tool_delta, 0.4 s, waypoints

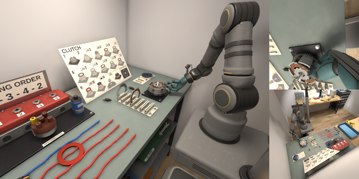R 198 387 713, -100 4 8, 4 100 -7, 0, tips 13 34 104, 14 45 105, 6 37 54. Base. Camera 452, 2 51 86, 100 -3 0

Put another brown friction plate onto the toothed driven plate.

R502498500499500500500t500500500i500500500m500500500 B500500500
